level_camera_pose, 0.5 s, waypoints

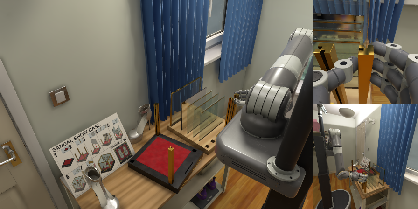R 470 850 1240, -65 33 69, 73 0 68, 16, tips 0 -21 176, 30 17 178, 0 18 178, -30 18 178. Base. Camera 1814, -2 57 82, 100 4 0
R618713560435533569573500568016t500500500i500500500m500500500r500500500 B500500500

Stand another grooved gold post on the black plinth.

R618702559435533569573500568001t500523490i500487495m500488496r500488496
